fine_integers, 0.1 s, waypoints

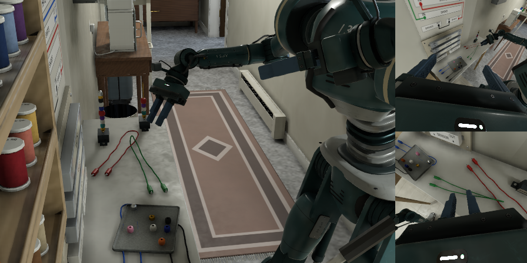R 417 -398 132, 56 38 -73, 56 -83 0, 25. L 338 227 486, 46 -77 -43, -88 -48 -9, 110. Base. Camera 701 879 719, -28 -86 -43, -95 30 2
41665,-39846,13183,-26237,-7961,-10284,2501,33823,22714,48556,19557,-12368,13031,11000,0,0,0

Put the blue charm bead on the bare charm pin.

42419,-35863,12883,-25075,-9943,-9827,2501,33843,22722,48548,19554,-12367,13029,11000,-9,22,-2
